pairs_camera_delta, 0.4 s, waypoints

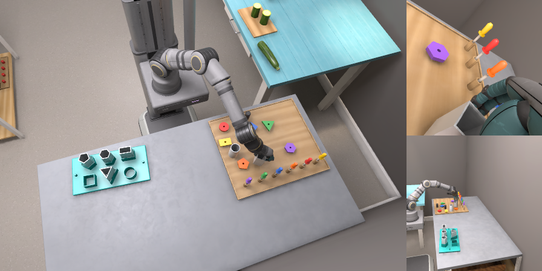R 253 90 1154, -4 41 91, 96 28 -8, 33, tips 13 16 104, 20 62 105, 5 61 105. Base. Camera 1988, 4 -41 -91

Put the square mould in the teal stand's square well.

position x=-62 y=-23 z=-73 rotation rx=-0.4 ry=+1.9 rz=+4.2 grip=-15 thumb thumb_x=+2 thumb_y=+21 thumb_z=-5 index index_x=-1 index_y=-10 index_z=-2 middle middle_x=-1 middle_y=-10 middle_z=-3 | base forward=+0 left=+0 turn_left=+0.0
